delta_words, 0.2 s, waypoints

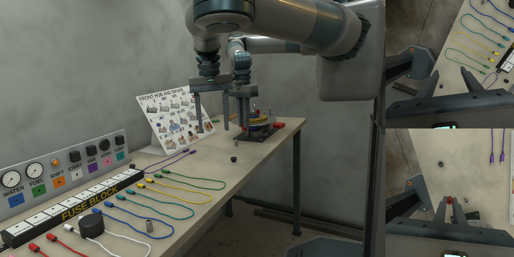R 190 275 1104, -1 100 -1, -56 0 83, 18. L 48 210 837, 0 100 0, -100 0 -1, 70. Base. Camera 394, -2 24 97, 100 9 0

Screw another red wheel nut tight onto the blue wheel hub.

R right 10 up 14 away 66 tipaway 1 ccw 21 tipright 1 close 18 L near 1 B500500500
